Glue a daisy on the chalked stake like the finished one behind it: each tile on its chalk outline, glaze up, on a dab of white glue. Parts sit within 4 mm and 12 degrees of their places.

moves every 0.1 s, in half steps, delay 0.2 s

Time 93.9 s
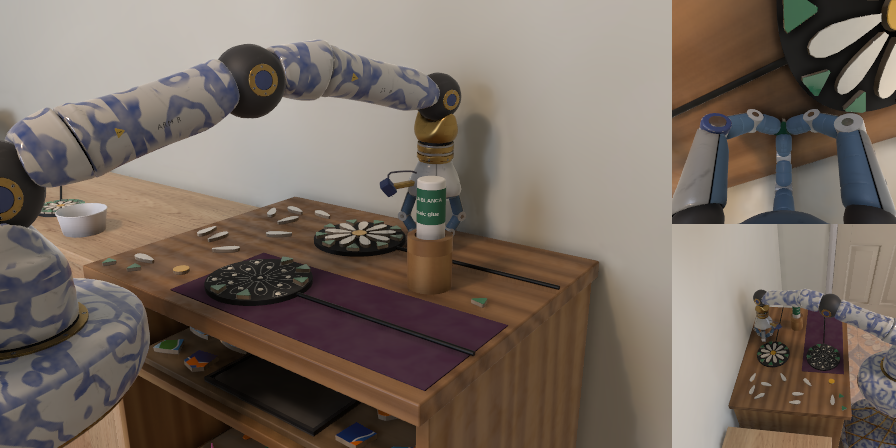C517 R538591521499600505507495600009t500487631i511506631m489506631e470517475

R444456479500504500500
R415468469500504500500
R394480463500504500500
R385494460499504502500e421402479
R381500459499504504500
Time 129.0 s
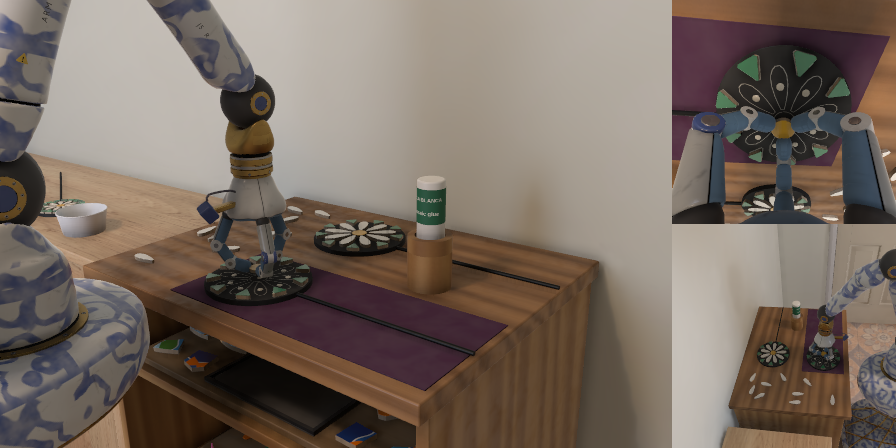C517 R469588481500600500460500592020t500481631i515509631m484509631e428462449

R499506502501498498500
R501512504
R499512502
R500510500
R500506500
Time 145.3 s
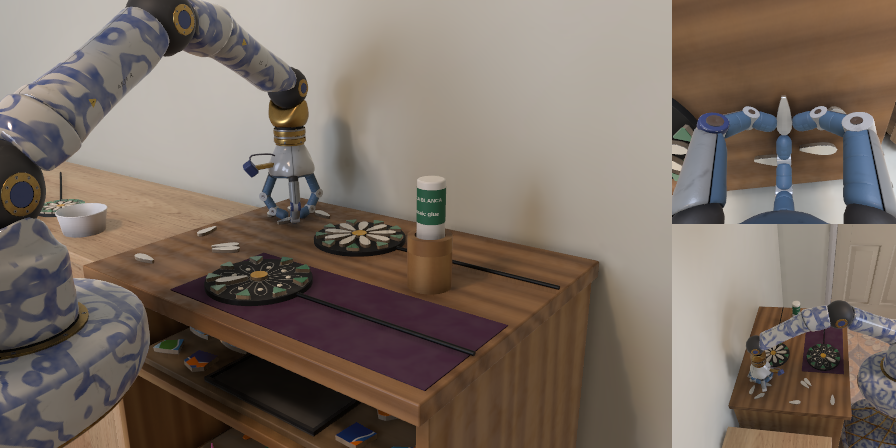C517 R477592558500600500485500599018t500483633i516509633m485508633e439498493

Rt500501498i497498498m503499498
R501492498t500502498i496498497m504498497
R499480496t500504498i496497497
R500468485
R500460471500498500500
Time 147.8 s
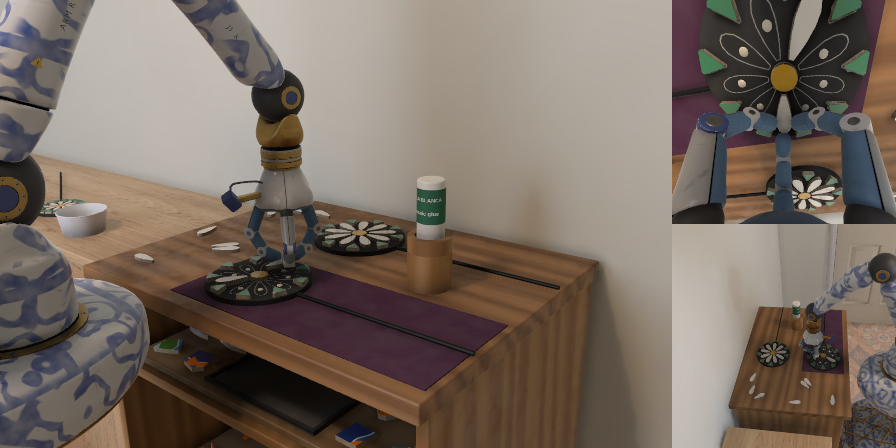C517 R479587489500600500483500599016t500483633i515509633m487506633e434466455

R503506503499504502500
R502506501
R500508500
R500508500
hold
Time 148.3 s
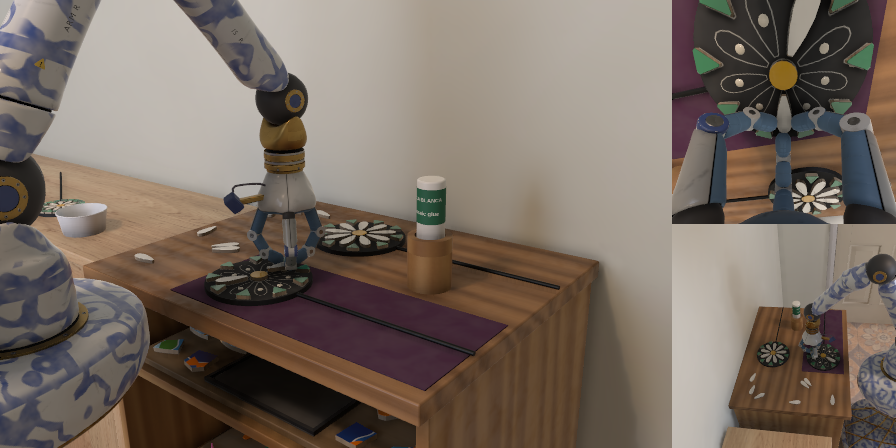C517 R480589490500600500486500599016t500483633i515509633m487506633e435467456

hold
Rt500502499i497497498m500501500
Rt500501499i499499499m500501500
Rt500499500i501500500m499500500
Rt500498500i501501500m499500500
Rt500498500i502501500m498501500
Ri501501500m498502500
Rm498502500
R500492500
R498482501500502500500t500498500i501501500m497502500
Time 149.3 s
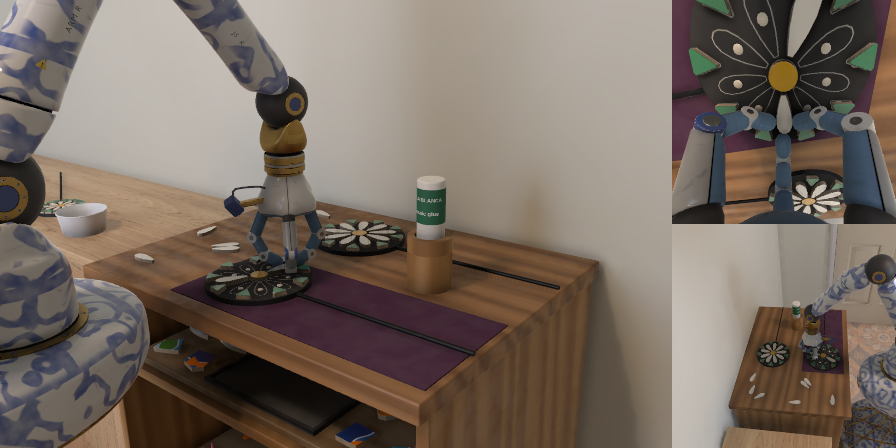C517 R480589490500600500486500599021t500481633i517510633m485508632e435467456

R479474506500506500500t500496500i504502500m495503500
R458472515500508500500t500496500
R433478524500510500500
R414488529500512500500m499501500
R408496531500514500500
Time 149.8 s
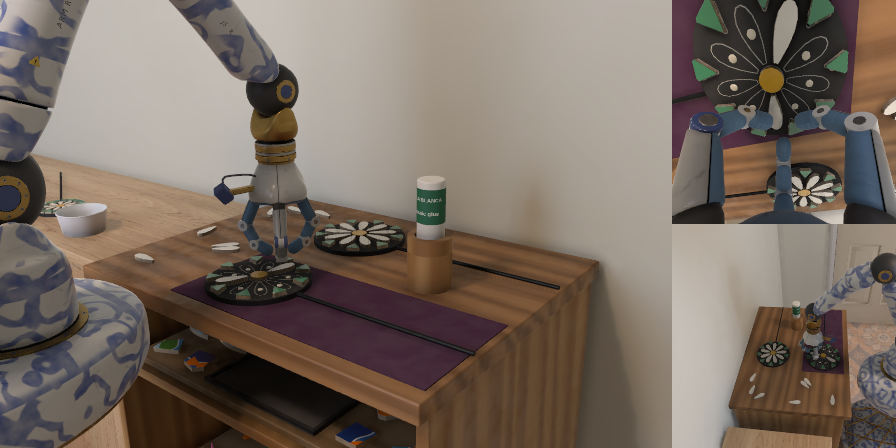C517 R474584492500600500491500600029t500477633i520511633m480511632e428463454

R407500533499514502500
R407500533499514502500
R407500533499514502500
R409500534499514502500
R407502533500514500500
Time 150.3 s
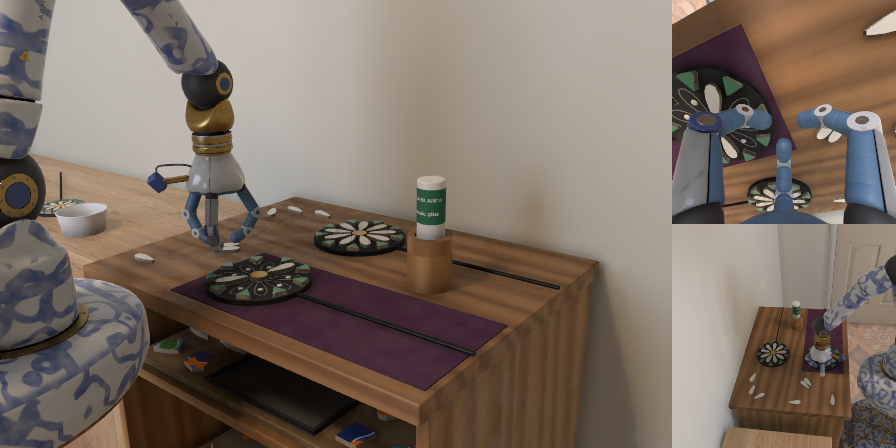C517 R448583501501600500504500600031t500476633i521512633m480512633e417461454

R409504532500514500500
R412510531499514502500
R428522525501512502500
R451530517501508502500
R474526509501506502500
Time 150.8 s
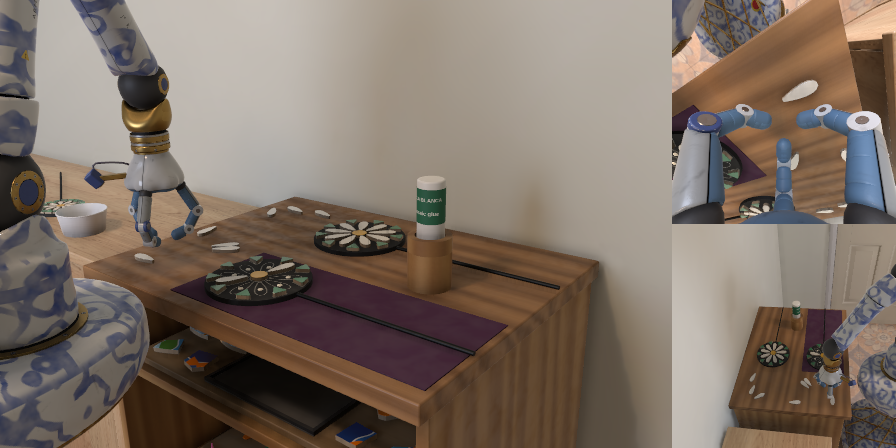C517 R422585510501600499517501598031t500476633i521512633m480512633e410461458

R493520504500504500500
R500510500
hold
hold
R494502500502496501500
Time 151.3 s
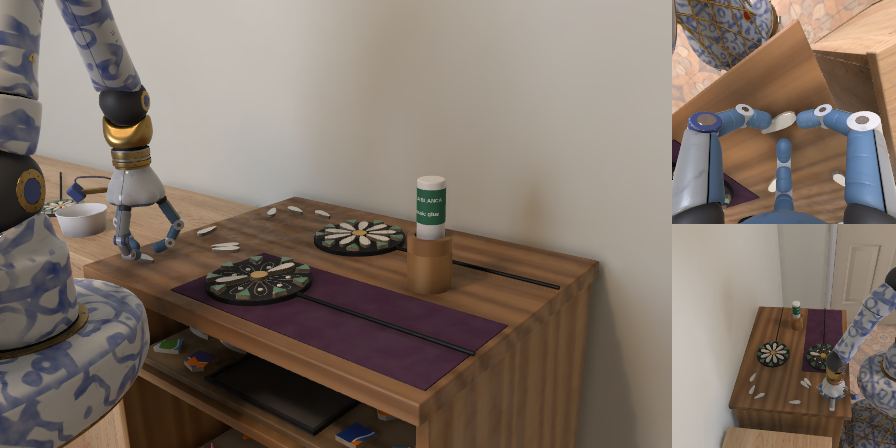C517 R417590512500600499522501598031t500476633i521512633m480512632e410463463

R489506503502492501500t500503500i497498499m502499500
R491506502t500506500i495497499m504498500
R498506501m504498500
R500504500t500504500i496498500m504498500
Rt500503500i496498500m504498500
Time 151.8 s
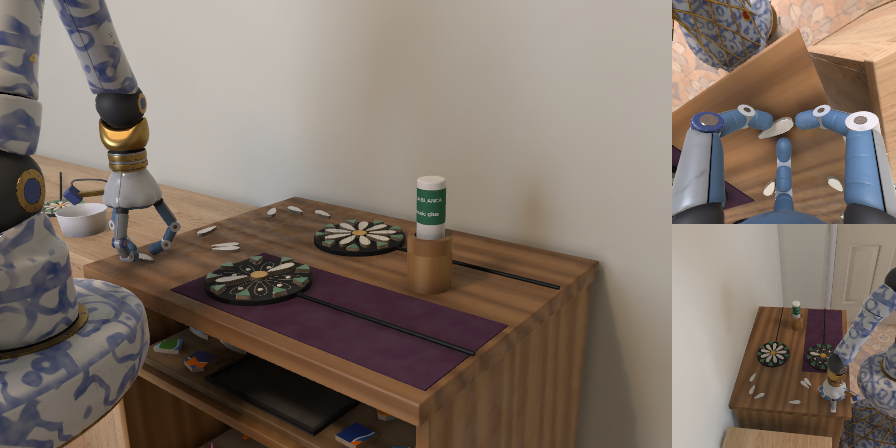C517 R416591512500600500518500598024t500481633i518510632m482510633e410463464

Rt500503500i496498500m504497500
Rt500504500i496498500m504497500
R500498500t500501499i498499499m502499499
R500492500500498500500t500502497i497498497m504497496
R502482499
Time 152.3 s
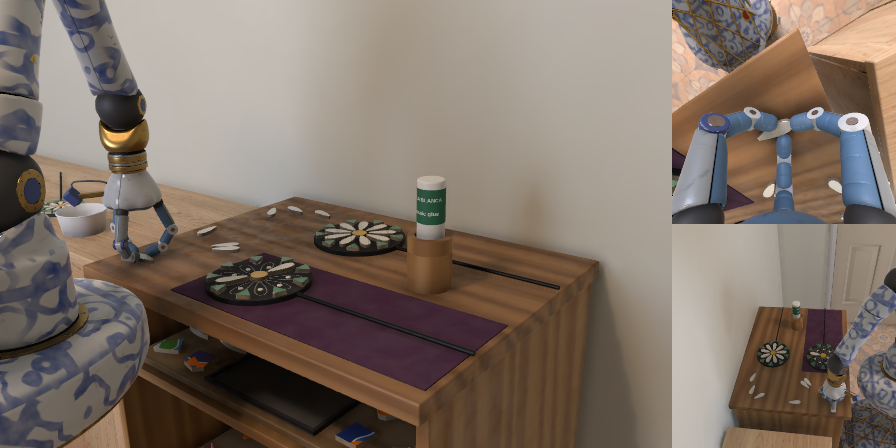C517 R416591512500600500518500598017t500484634i514508633m485509634e410463463

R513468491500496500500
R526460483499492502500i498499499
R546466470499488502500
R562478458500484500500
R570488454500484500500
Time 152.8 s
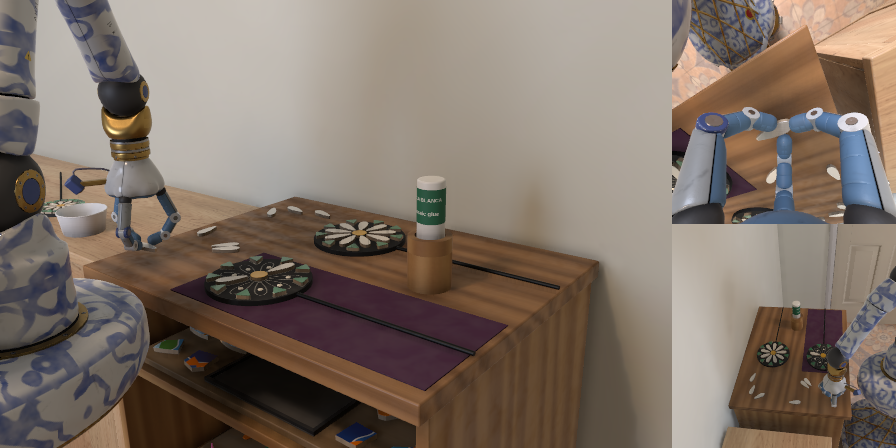C517 R420584509499600500513500599017t500483633i513507632m486509632e410460455

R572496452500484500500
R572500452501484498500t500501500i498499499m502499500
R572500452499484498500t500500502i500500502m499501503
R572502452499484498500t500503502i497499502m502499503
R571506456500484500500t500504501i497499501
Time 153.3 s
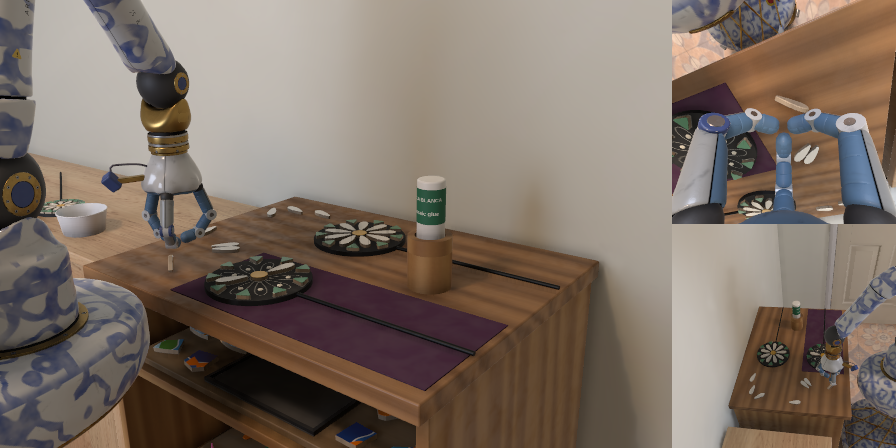C517 R440582496499600501497499600010t500485631i511506631m489506630e414459448

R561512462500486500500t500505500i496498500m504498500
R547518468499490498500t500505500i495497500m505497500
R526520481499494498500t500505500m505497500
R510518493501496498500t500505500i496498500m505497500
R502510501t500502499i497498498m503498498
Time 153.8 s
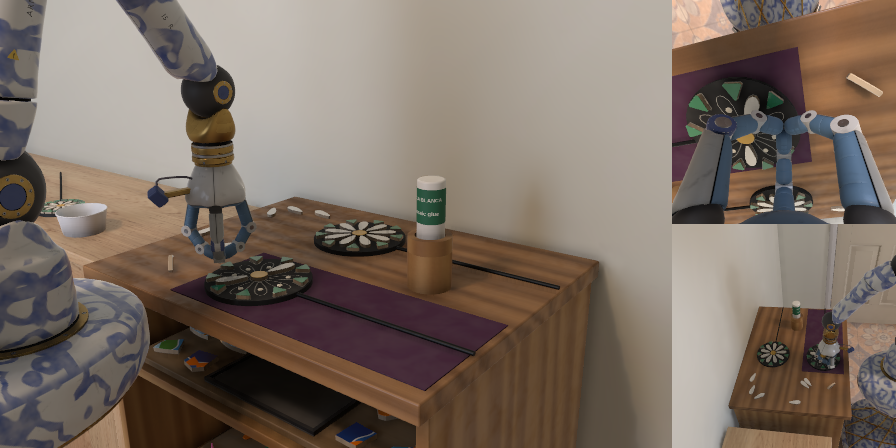C517 R456585486499600500485499599001t500491633i507504633m492504633e421460448

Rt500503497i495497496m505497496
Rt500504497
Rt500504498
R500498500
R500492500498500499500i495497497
